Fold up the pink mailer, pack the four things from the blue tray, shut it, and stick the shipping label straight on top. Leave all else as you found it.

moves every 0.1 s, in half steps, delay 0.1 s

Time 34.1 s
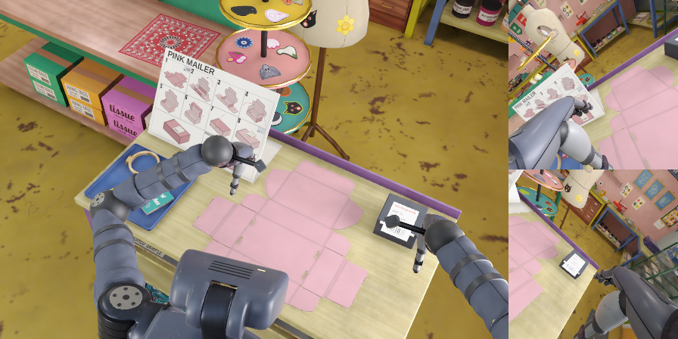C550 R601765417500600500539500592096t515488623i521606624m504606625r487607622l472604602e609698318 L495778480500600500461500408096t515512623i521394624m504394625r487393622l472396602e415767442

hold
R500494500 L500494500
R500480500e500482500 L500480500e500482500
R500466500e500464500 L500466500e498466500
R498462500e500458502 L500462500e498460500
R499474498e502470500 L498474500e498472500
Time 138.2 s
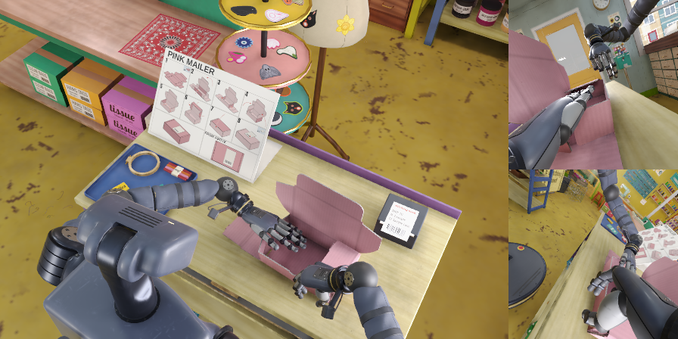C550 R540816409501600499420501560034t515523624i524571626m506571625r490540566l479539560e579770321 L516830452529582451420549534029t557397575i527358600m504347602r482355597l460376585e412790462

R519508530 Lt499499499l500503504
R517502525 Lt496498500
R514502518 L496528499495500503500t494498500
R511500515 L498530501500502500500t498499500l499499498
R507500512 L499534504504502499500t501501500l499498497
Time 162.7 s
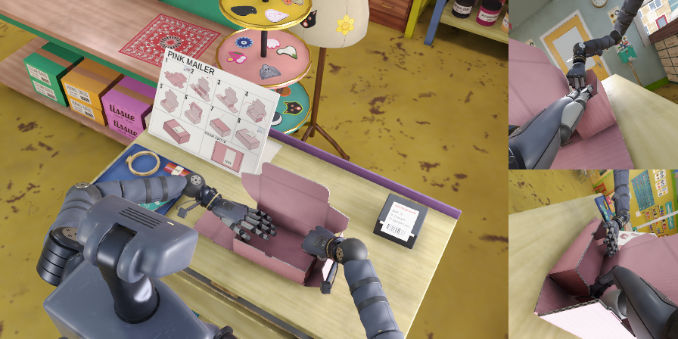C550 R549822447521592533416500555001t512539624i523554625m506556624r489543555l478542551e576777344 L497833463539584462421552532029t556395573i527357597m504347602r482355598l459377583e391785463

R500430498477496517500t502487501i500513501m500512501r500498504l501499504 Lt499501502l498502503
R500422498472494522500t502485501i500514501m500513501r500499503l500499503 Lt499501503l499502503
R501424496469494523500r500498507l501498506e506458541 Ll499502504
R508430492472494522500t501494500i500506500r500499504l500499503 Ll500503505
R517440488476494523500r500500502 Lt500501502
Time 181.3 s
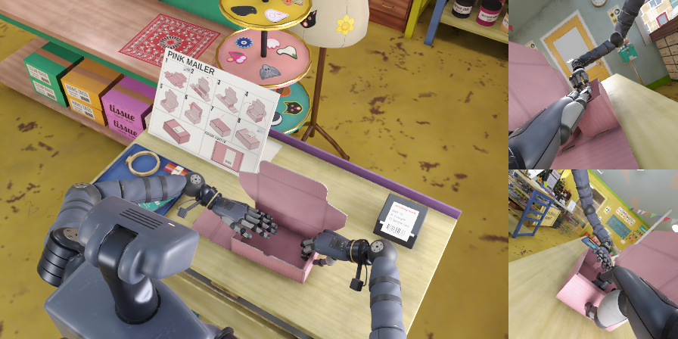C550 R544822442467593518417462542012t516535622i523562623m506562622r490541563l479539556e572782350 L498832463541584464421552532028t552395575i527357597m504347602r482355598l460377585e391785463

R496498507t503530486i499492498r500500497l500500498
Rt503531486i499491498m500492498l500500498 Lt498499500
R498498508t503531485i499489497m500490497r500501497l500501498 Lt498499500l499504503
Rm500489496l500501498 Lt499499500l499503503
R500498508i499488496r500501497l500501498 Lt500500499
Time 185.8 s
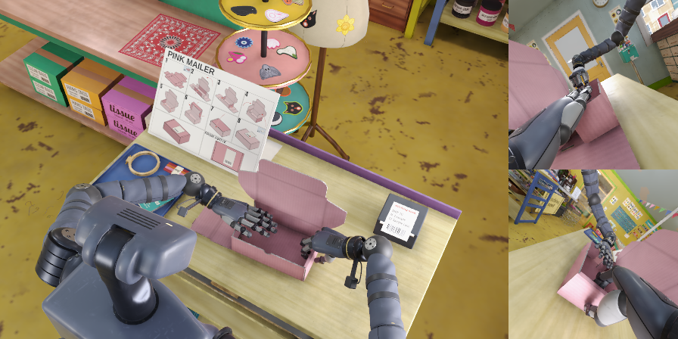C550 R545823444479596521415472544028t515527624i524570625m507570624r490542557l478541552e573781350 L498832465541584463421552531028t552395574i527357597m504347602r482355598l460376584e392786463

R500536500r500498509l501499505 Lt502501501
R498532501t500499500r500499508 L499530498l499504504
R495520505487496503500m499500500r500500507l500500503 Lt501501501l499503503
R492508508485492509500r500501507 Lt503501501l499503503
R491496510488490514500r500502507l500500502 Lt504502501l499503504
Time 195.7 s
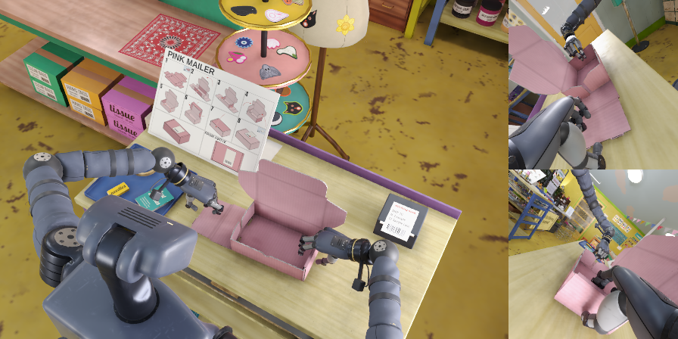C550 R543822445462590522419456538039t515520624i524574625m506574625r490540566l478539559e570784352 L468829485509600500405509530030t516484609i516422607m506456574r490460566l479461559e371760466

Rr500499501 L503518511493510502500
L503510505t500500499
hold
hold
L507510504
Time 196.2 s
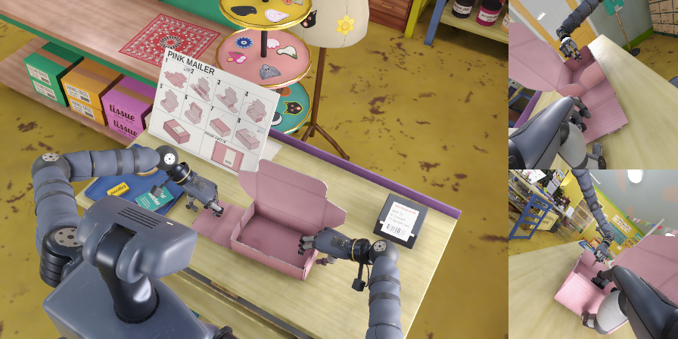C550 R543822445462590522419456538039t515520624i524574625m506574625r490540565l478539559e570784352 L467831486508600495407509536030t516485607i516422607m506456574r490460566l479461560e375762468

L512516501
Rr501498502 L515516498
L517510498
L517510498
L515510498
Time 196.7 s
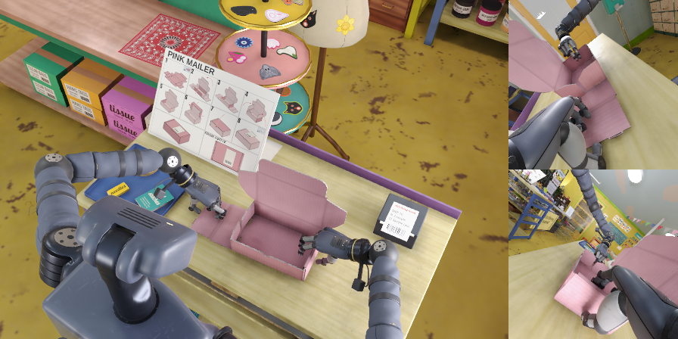C550 R543822445462590522419456538039t515520624i524574625m506574625r490540566l478539559e570784352 L470833485508600495407509535030t516485607i516422607m506456574r490460566l479461560e377763468

L513508499
hold
L508502500
Rr500499502 L508498500t500498499
L510492500501500504500
L513486499504500509500t501497499
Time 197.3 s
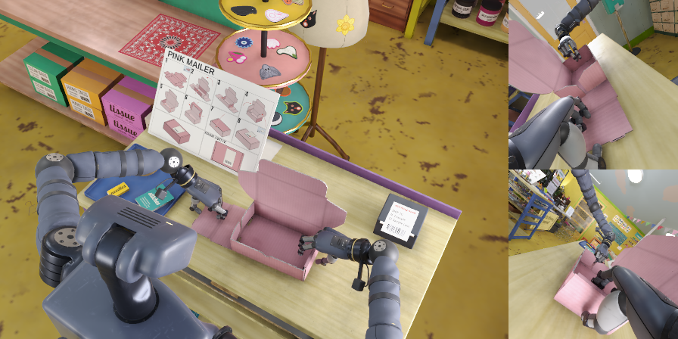C550 R543822445462590522419456538039t515520624i524574625m506574625r490540565l478539559e570784352 L471832484508600495407509535032t515486608i516422607m506456574r490460566l479461560e378763468

L515484498508500516500
L519482497511500523500
L527478492512500528500t500496498
L533474490511500530500
L541474485513500532500
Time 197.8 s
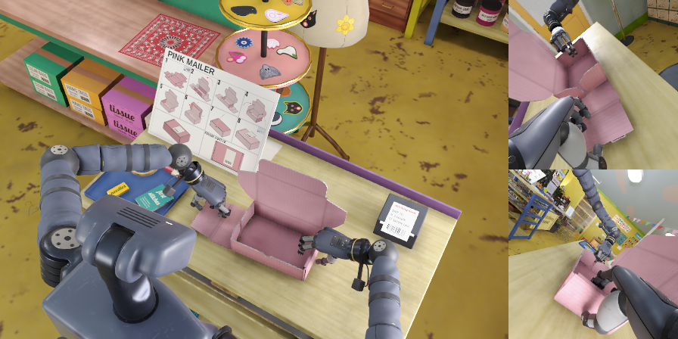C550 R543822445462590522419456538039t515520624i524574625m506574625r490539565l478539559e570784352 L472827484491600504407490535032t517486608i516422607m506456574r490460566l479461560e383757472

Rr500500503 L548478483515500532500t499495497e577464523
L555486479517502533500
L552492480513502530500t499494497
L515486499502500507500t498494497
L470484521490500481500
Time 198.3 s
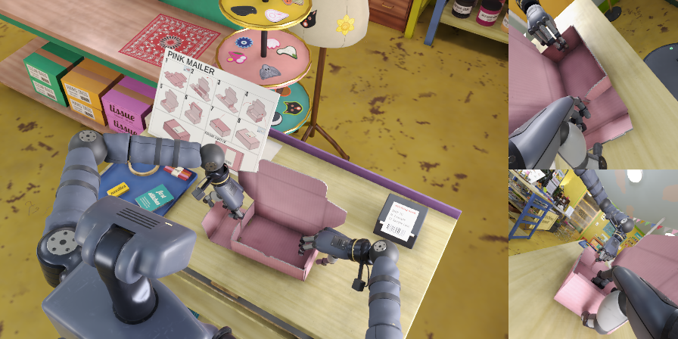C550 R544822445462590522419456538039t515520624i524574625m506574625r490540566l478539559e570784352 L480820479463591517414459532030t517484607i516422607m506456574r490460566l479461560e402749477

Rr500498502 L442504535483500467500t499501500
L438538534482500465500t500504501
Rr500498502 L454560528482500467500
L474562520483500469500t501503501
L491546510485500468500
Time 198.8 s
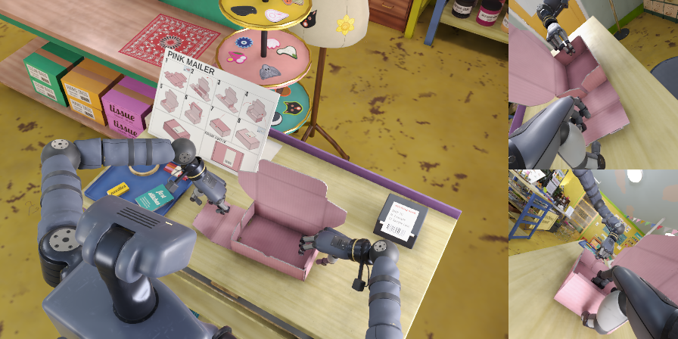C550 R544822445462590522419456538039t515520624i524574625m506574625r490540566l478539559e570784352 L469824485488599505407487535029t515483606i516422607m506457574r490460566l479461560e382755472

L505526503485500469500
L521510497490500481500
L535498490e513500505
L538476487500498498500e514484510
L535456490503498497500
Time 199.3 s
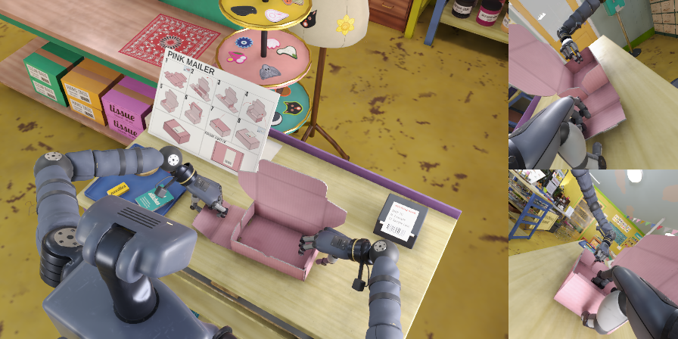C550 R544822445462590522419456538039t515520624i524574625m506574625r490540566l478539559e570784352 L472830483508600495407510535030t516484607i516422607m506457574r490460566l479461560e378761469

L538448487
L548448483
L559450480
L564454477
L566462475
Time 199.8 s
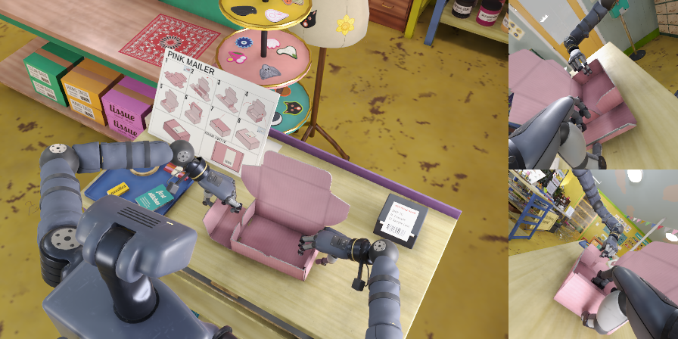C550 R543822445462590522419456538039t515520624i524574625m506574625r490540565l478539559e570784352 L483816478510599497407511535031t516485607i516422607m506457574r490460566l479461560e383757472

Rr501499503 L566474475t499499500e552488515
L564486477e552490513
L552490482498500500500e537490509
L510470500496502493500
Rr500498503 L466442520493504486500
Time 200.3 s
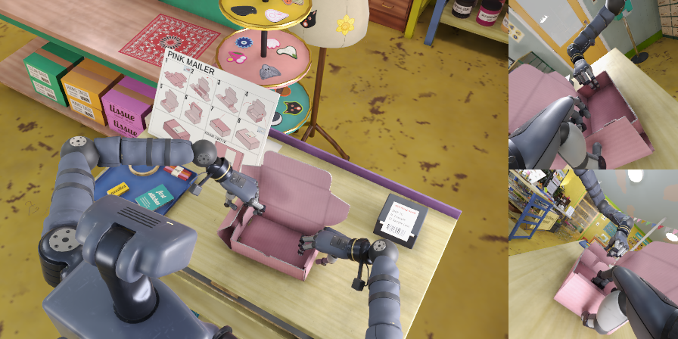C550 R543822445462590522419456538039t515520624i524574625m506574625r491540565l478539559e570784352 L499808471510599496407511535030t516485607i516422607m506457574r490460566l479461560e395754475

L437442532492504482500
Rr500498503 L425456537491504479500
L418476539490504481500
Rr500498504 L413492542490506483500t501500500
L411508542490506483500e433506465
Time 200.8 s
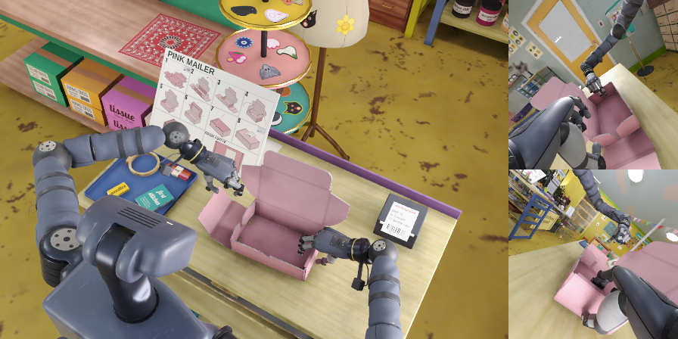C550 R543822445462590522418456538039t515520624i524574625m506574625r490540565l478539559e570784352 L480794478528595488412530537030t515484607i516422607m506457574r490460566l479461560e372755468

L414520540490504481500e439504464
L416532539492504482500e449504467
L422538532494504484500
L455526522496504491500
Rr500499504 L489512512
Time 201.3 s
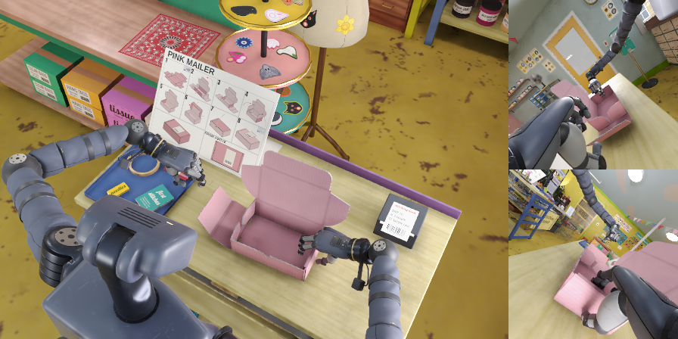C550 R543822445462590522418456538039t515520624i524574625m506574625r490539565l478539559e570784352 L459799486542589481419546537030t516484607i516422607m506457574r490460566l479461560e360755460

hold
hold
hold
L503504505t500502504i500497506m500500505
Lt502509512i501488514m499498521
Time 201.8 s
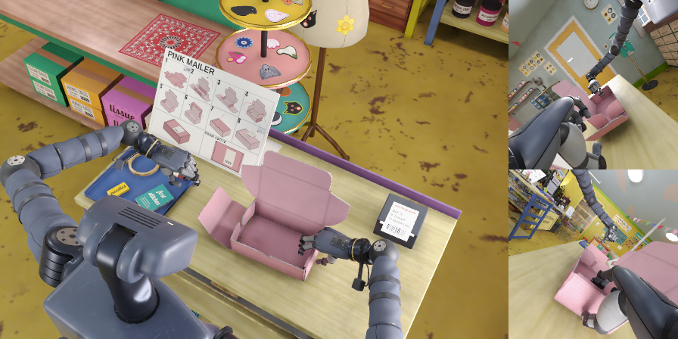C550 R543822445462590522419456538039t515520624i524574625m506574625r490540566l478539559e570784352 L457800487543588480420547538030t516484607i516422607m506457574r490460566l479461560e360756460

Lt501518516i503479516m499477542
Lt497522512i505478510m500445545
Lt499518505i505489504m501446529
Lt499511499i504497500m501460508
Lt500505499i503498500m501482500
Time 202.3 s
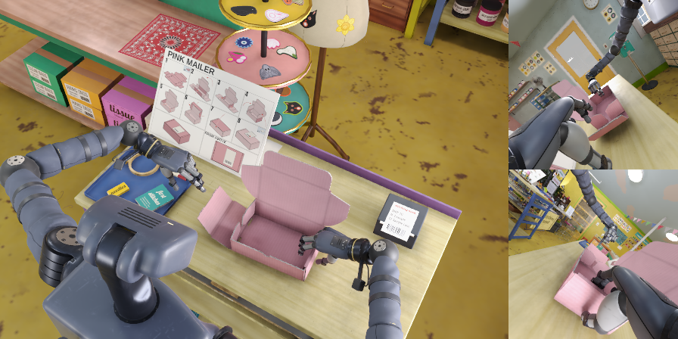C550 R543822445462590522419456538039t515520624i524574625m506574625r490540566l478539559e570784352 L457800487543588480420547538089t515508624i520396625m505412626r490460566l479461560e360756460

hold
Lt499495501i502500500m500503500
L500510506498500500500t500488502i501511501m500511500
Rr501498503 L498516508497500497500t500484501i500515501
L496520507497500497500t500487500m500511500
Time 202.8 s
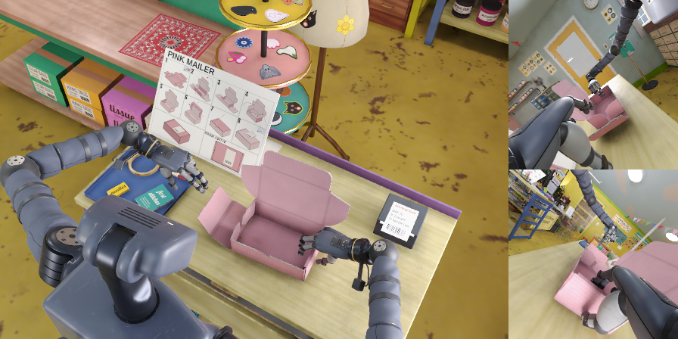C550 R544822445462590522419456538039t515520624i524574625m506574625r490540566l478539559e570784352 L457801487543588480421547538092t515507624i524399626m506400626r490460566l479461560e360756460

L496522507497500497500t500491500i500509500m500511500
L496522507497500495500t500488500i500511500m500511500
L496522507497500495500t500486500i500511500m500512500
L496520507i500510500m500512500
Rr500499504 L496520507499500498500t500491500i500512500m500512500
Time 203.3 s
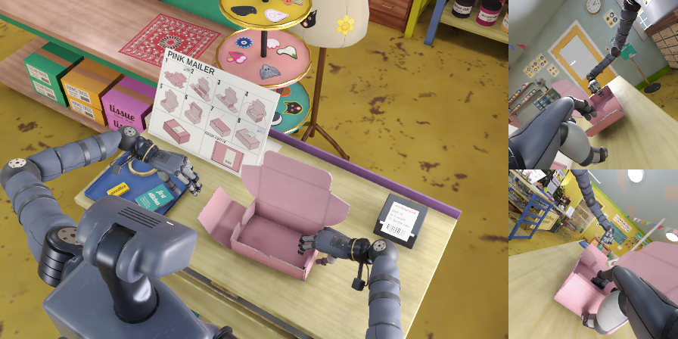C550 R543822445462590522418456538039t515520624i524574625m506574625r491539565l478539559e570784352 L455806487547586478423552537053t515486625i523419626m506417626r490460566l479461560e360758459

L499522506497500495500t500491500i500511500m500512500
L500524506497500495500t500494499i500504499m500504499r500500499
L500522506497500495500t500500499i500503500m500502500r500499500
L501522504t500498499i500503499m500503499e503518497
Rr500499503 L501524504497500497500t501487497i499509498m500509498r500500498l500500498e503522495
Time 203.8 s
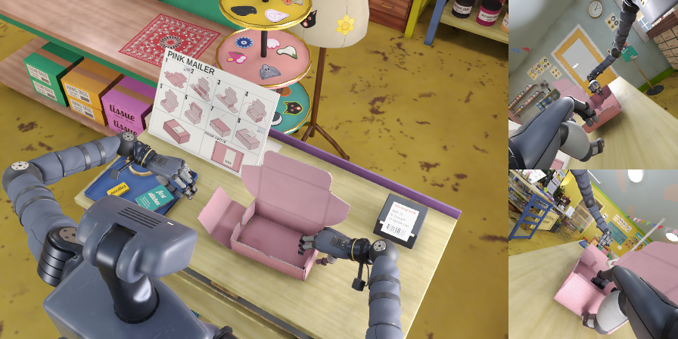C550 R543822445462590522419456538039t515520624i524574625m506574625r490540566l478539559e570784352 L453811488550583476425556536030t515475624i523430625m506430625r490460566l479461559e360761459

L503524505497498495500t500498501i500501500m500502500r500501500l501500500e503520497
L505522505497498495500t500494499i500503500m500503499r500500499l500500499e505520497
L505522503497500495500t499506502i501496501m500496501r500500501l500500501e507520498
L508522502497500495500m500498501l500500501e507520498
L508522502497500497500e509524498
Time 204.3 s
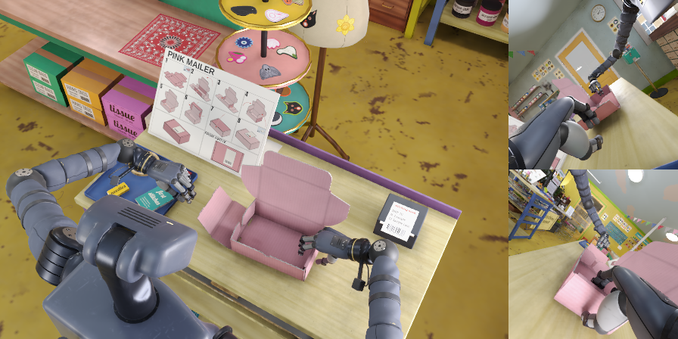C550 R543822445462590522419456538039t515520624i524574625m506574625r490540565l478539559e570784352 L453816488554580475427560534019t515469623i523435625m506435624r490460565l479461559e362766458

L510522502497500497500
L510522502497500495500
Rr500498503 L510520500
L513520499499500498500e508524494
L526518494497500497500e513536491
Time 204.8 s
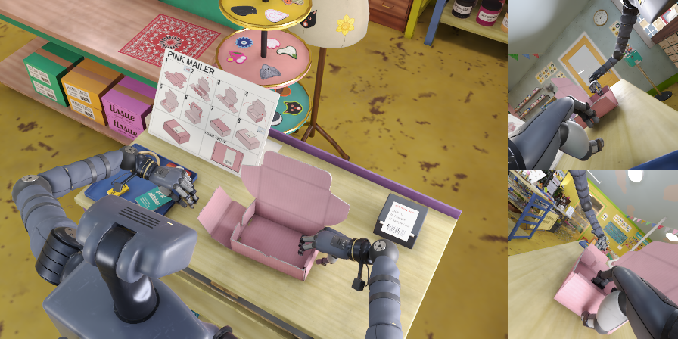C550 R543822445462590522419456538039t515520624i524574625m506574625r490540565l478539559e570784352 L455821487557577473430563533026t515474625i524432625m506433626r490460566l479461560e364772458

L547516485497500495500e519542490
L559510480499500496500e521544489
Rr500499504 L561504478499500498500e524544487
L557486479497500495500e519534488
L552464480496500493500e514518495
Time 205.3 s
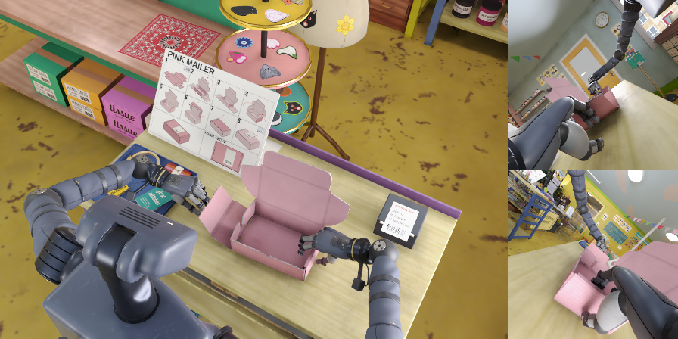C550 R543822445462590522418456538039t515520624i524574625m506574625r490540565l478539559e570784352 L466823482560575472432567532026t515474625i524432625m506433626r490460566l479461560e369783455

L554458481496500493500e512508503
L559462480496500493500
L561474478496500491500m500499500
L561488478496500491500m500498500
L559500480495498495500
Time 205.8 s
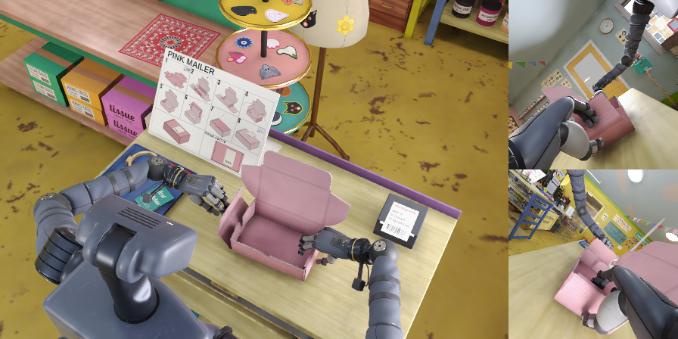C550 R543822445462590522419456538039t515520624i524574625m506574625r490540566l478539559e570784352 L481813475566569470438572530025t515474625i524433625m506433625r490460566l479461560e374787455

L554506481
L547514485502500507500e524500512
L538520489508500516500m500501500
L529522493512500526500
L522528495513500532500
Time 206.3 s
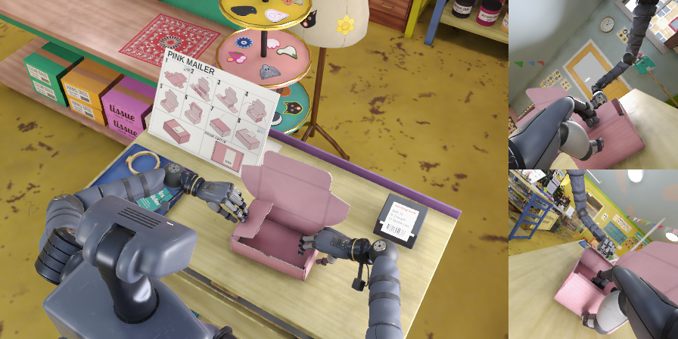C550 R543822445462590522419456538039t515520624i524574625m506574625r490540566l478539559e570784352 L493813469564571471436571530027t515474625i524432625m506433624r490460566l479461560e380789457

L517530498514500534500
L512530501515500532500
L510528502513500530500m500501501
Rr501498503 L507526504510500525500
L503520505506500516500i499501501
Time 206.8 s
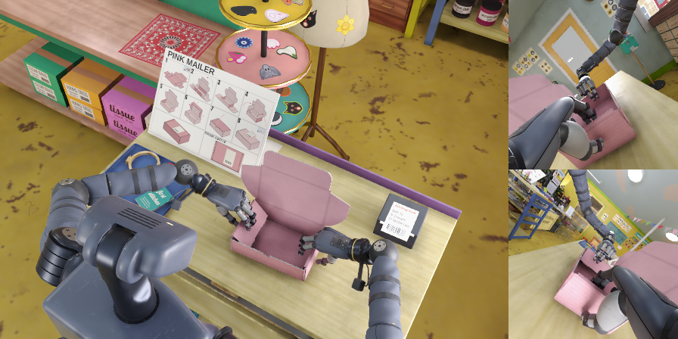C550 R544822445462590522419456538039t515520624i524574625m506574625r490540566l478539559e570784352 L496819468540590482419544538027t515474625i524432625m506432626r490460566l479461560e385780465

L500514506
L500510506
Li500502500
Lt500496499i500504499m500502499
L500512506t500494499i500503499
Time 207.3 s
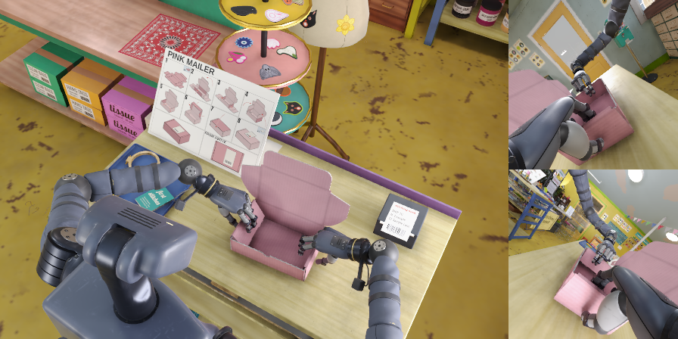C550 R543822445462590522419456538039t515520624i524574625m506574625r491540565l478539559e570784352 L496821468536592484417540539027t515474625i523432626m506432626r490460566l479461560e386779465

Rr500498503 L500516506498498500500t500494500m500501500
L499520506t501496499i500504499m500502499
L498524508498500501500t501492498i500506499m500505499r500500498l500500498
Rr500499503 L499528506t501488496i499508498m500507498r500500497l501500497
L499534506499500506500r500500497
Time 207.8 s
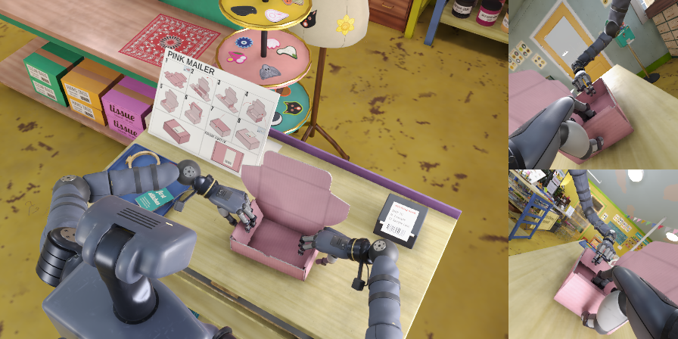C550 R543822445462590522419456538039t515520624i524574625m506574625r490539566l478539559e570784353 L496821468538591484418541539021t515471624i524435625m506435625r490459564l478461559e385780464

L499540506500500510500t501488497i499506499r500500497l501499497
L500544506501500515500i499505499r500499498e513494507
L501546504500500518500r500499498l500500498
L501548504500498518500r500500498l500500498
L501548504498498518500l500500498
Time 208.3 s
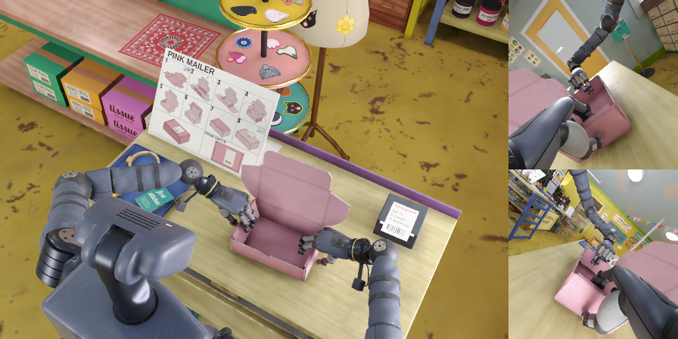C550 R544822445462590522419456539039t515520624i524574625m506574625r490540566l478539559e570784353 L496822468532594489415534541014t516469623i523440625m506439624r490454560l479460555e387777467

L501548504498500518500l500499498
L501546504497500514500i500502499l500499498
Rr499498502
L499544504r500501499l500499498
hold
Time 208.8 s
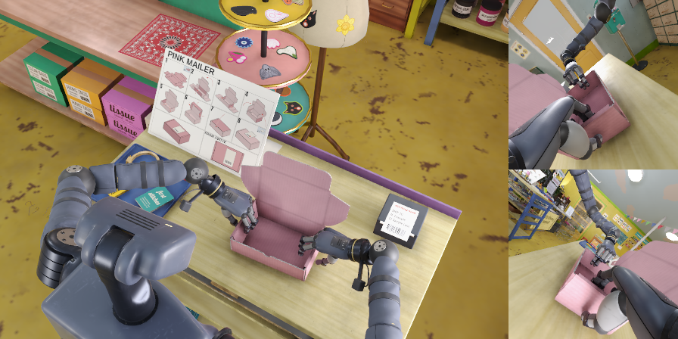C550 R543822445462590522419456538039t515520624i524574625m506574625r490539566l478539559e570784353 L496823468524597493413524542012t516467623i523441624m506440623r489454559l479459552e389774468

Rr500499502 Lt500491498
L499534504491498502500t502481493i499508497m499506497r500502500l500500501
L499522506488498499500t503470487i498513495m499511495l500500501
Rr501500503 L497514505487498495500i498513495r500502499
L499508506488500491500t504470487i498514495m500512495l500499500
L499504506487500486500t504470486m500510495
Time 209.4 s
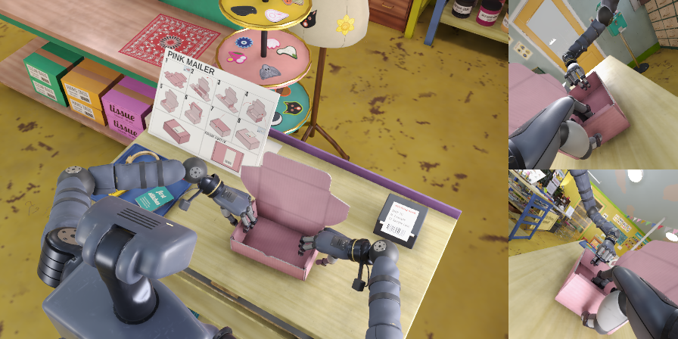C550 R543822445462590522419456538039t515520624i524574625m506574625r490539565l478539559e570784352 L495822468526596490413528541008t515465623i523443624m506442623r489454559l478459552e388775468

L499502506487498484500t504470486i499510496m500508496l500500499
L501502504491498487500
Rr500499504
L503502505496500501500
L505504505499500506500t504472486m499509495r500501498
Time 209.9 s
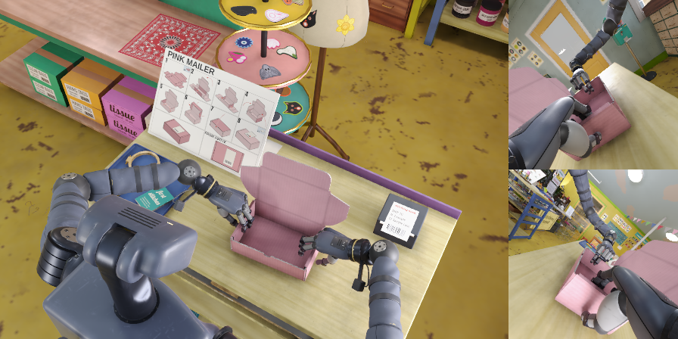C550 R544822445462590522419456538039t515520624i524574625m506574625r490540565l478539559e570784352 L495822468535592485417538540005t516463623i523444624m507443623r489455559l478459551e385778465

Rr500499505
hold
L503506505498498501500
hold
Rr501500504
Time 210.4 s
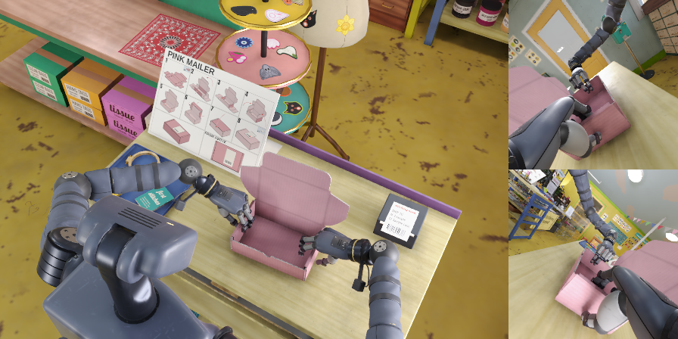C550 R544822445462590522419456538039t515520624i524574625m506574625r490540565l478539559e570784352 L495822468533593486415536540005t516463622i523444624m506443623r489455559l478459551e386777466

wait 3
L503506503
hold
Rr500499504 L501506502496500501500
hold
Lt504468485i497515494m499513494
L503510503
Rr500499504 L505520503497498503500
L506530501499498506500
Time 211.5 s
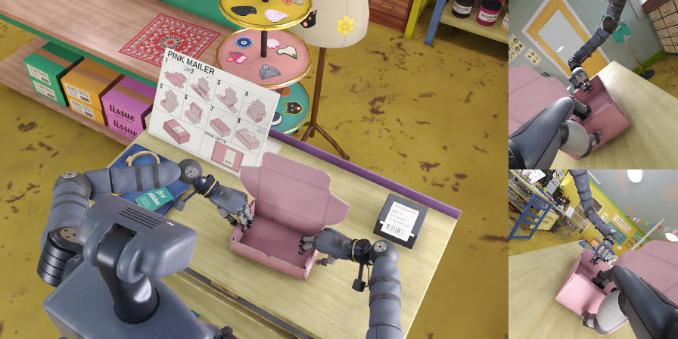C550 R544822445462590522419456538039t515520624i524574625m506574625r490540566l478539559e570784352 L495822468533593486415536540004t516463623i523444624m507444624r489455558l478459551e385777466

L506540501500498508500
Rr499499504 L506548501500498510500
L504554501499500512500
R498536501 L506558501497500512500
L506558501
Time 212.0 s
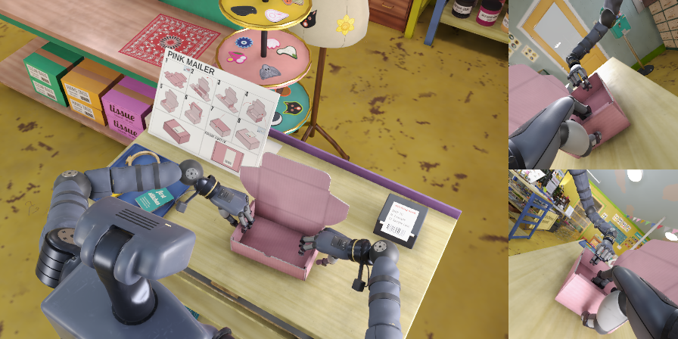C550 R544822445462590522419456539039t515520624i524574625m506574625r490540566l478539559e570784353 L495823468529595490414530540004t516462623i523444624m507443624r489455558l478459551e387776467

hold
R498536501
L504558501494500507500
Rr501500504 Lt502478491i498511496m499509496
L504556501t500493498i499503499m500503499r500501500
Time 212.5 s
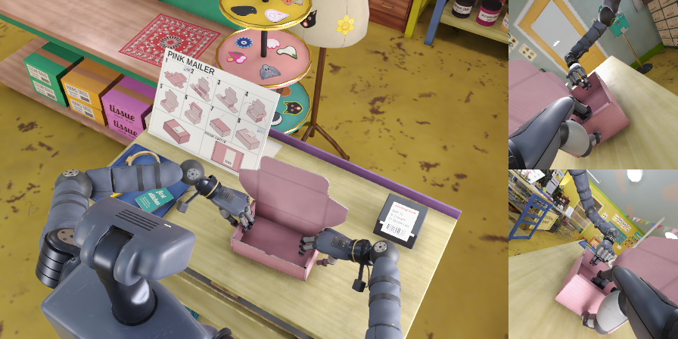C550 R544822444462590522419456539039t515520624i524574625m506574625r490539566l478539559e570784353 L495823468528595491413529540003t516462622i523444625m507443624r489455558l478459551e387776467

R497536505 Lt500501500i500499500m500499500r500500501e509510498
R497536505r500500503 L502554500t500502500i500498500m500498500r500500501
L501550502t500503500i500497500m500497500r500500501
L502546500t500505501i500495500m500496500
L502540500t499516501i500486500m500487500r500502504l500501501
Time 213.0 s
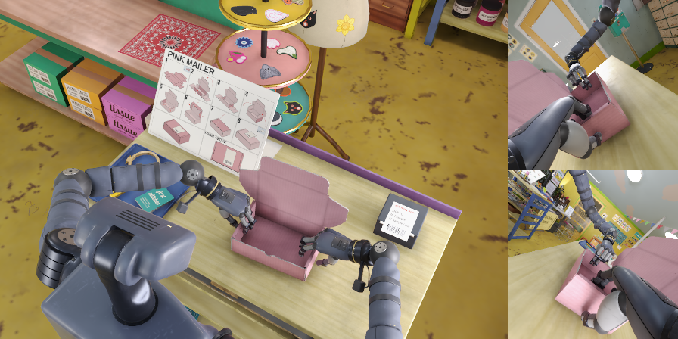C550 R544822444462590522419456539039t515520624i524574625m506574625r490540565l478539559e570784352 L495823468529595492413530540011t516466623i523440625m507439624r489455558l478459551e387775467

L501530502t499519502i500486501m499487501r501504506l501502505
L500520502490502506500t499513501m499490501l501501504
L501508502490502500500t500504501r501503506l501501506
L503498503491502496500t500499500i500499500m500498500r500503508
Rr500499505 L505492503492500492500r500502508l500501504
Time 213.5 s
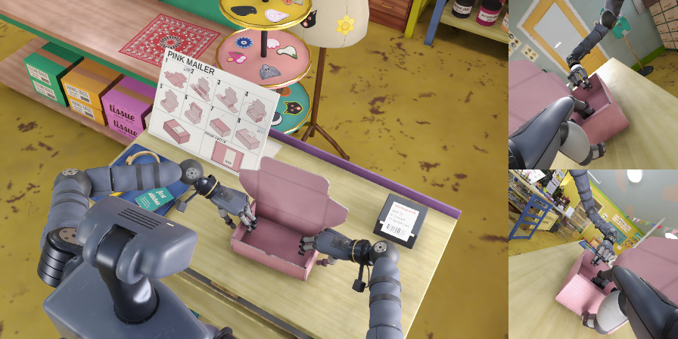C550 R544823445462590522419456538039t515520624i524574625m506574625r490540565l478539559e570784352 L495822468531594487414533539040t515482624i524426626m506426625r490460565l479461557e386776467

L505490505491500487500r500501505l500500502
L507494504491500485500r500499500
L507500504495500488500r500499497
L507504506497500495500
L505504505
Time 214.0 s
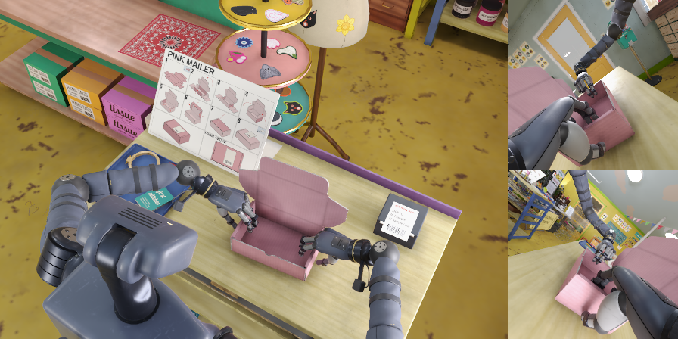C550 R544823445462590522419456538039t515520624i524574625m506574625r490540565l478539559e570784352 L496820467540590483418544537040t515481624i524426626m507426625r490460567l478461559e384779465

L503504505498500500500r500500499
hold
hold
hold
R497532503
R502516507490496500500
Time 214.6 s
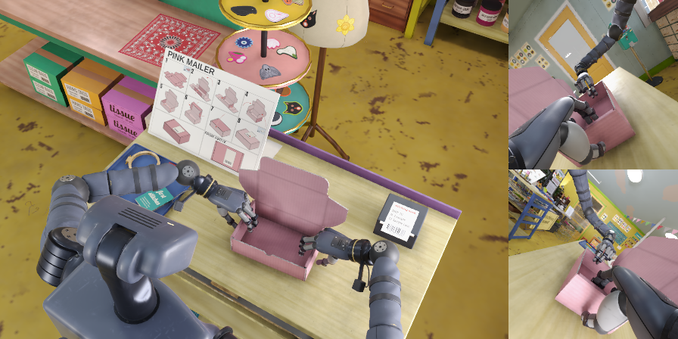C550 R544823445462590522419456538039t515520624i524574625m506574625r490540565l478539559e570784352 L496820467540590482418544537040t515481624i524426626m507426625r490460566l478461559e384779464

R506500510489494495500
R506498508486496488500
R503500503486498482500
R500512498489498485500r499500500
R501524496494500490500r499500499 L500500498
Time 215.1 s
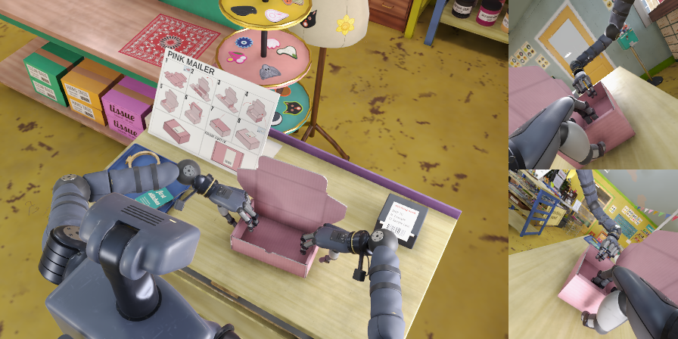C550 R545822446471595514414468539039t515520624i524574625m506574625r490539569l478539559e571781355 L496820468540590482418544536040t515481624i524426626m507426625r490460566l478461559e384779464

R501536496495500495500
R499544496495500497500
R501552494493500496500r500499500e495508505
R501558494491498496500r501499501e494506507
R501558494
